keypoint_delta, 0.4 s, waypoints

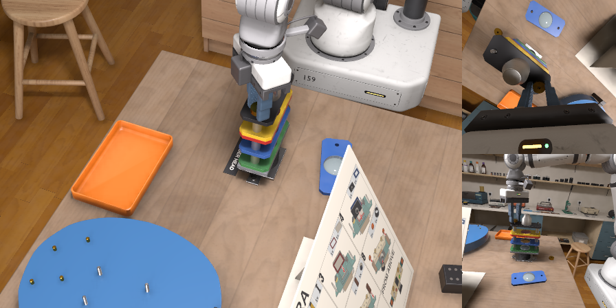R 58 814 788, 0 100 0, 42 0 -91, 23. Camera 1011, 1 76 64, 100 -2 0

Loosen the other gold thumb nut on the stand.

R500500500470501495528500504
